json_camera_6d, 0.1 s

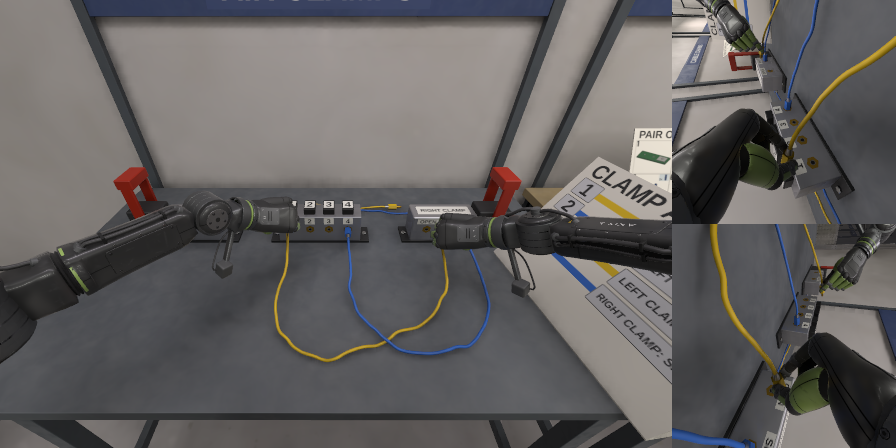R 250 36 700, 1 3 100, -100 0 1, 0, tips 16 36 123, 17 53 126, 6 45 63, -10 43 56, -22 42 51. L -119 2 702, 0 4 100, -100 1 0, 3, tips 18 -35 124, 16 -60 125, 7 -45 63, -10 -43 56, -22 -42 50. Base. Head 0 37. Camera 532, 0 -79 -61
{"right": {"position": [0.250, 0.036, 0.700], "rotation": [0.000, 0.999, -0.034, -1.000, 0.000, 0.010], "gripper": 0.000, "thumb": [0.016, 0.036, 0.123], "index": [0.017, 0.053, 0.126], "middle": [0.006, 0.045, 0.063], "ring": [-0.010, 0.043, 0.056], "little": [-0.022, 0.042, 0.051]}, "left": {"position": [-0.119, 0.002, 0.702], "rotation": [0.009, 0.999, -0.036, -1.000, 0.008, -0.002], "gripper": 0.003, "thumb": [0.018, -0.035, 0.124], "index": [0.016, -0.060, 0.125], "middle": [0.007, -0.045, 0.063], "ring": [-0.010, -0.043, 0.056], "little": [-0.022, -0.042, 0.050]}, "base": [0.000, 0.000, 0.000], "head": [-0.001, 0.651]}

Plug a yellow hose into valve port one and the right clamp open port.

{"right": {"position": [0.251, 0.059, 0.716], "rotation": [-0.001, 0.999, -0.037, -1.000, 0.000, 0.008], "gripper": 0.000, "thumb": [0.017, 0.052, 0.117], "index": [0.020, 0.035, 0.118], "middle": [0.006, 0.045, 0.063], "ring": [-0.011, 0.043, 0.056], "little": [-0.021, 0.042, 0.051]}, "left": {"position": [-0.119, 0.002, 0.702], "rotation": [0.009, 0.999, -0.038, -1.000, 0.009, -0.003], "gripper": 0.000, "thumb": [0.018, -0.045, 0.120], "index": [0.017, -0.050, 0.122], "middle": [0.007, -0.045, 0.063], "ring": [-0.010, -0.043, 0.055], "little": [-0.021, -0.042, 0.051]}, "base": [0.000, 0.000, 0.000], "head": [-0.002, 0.651]}
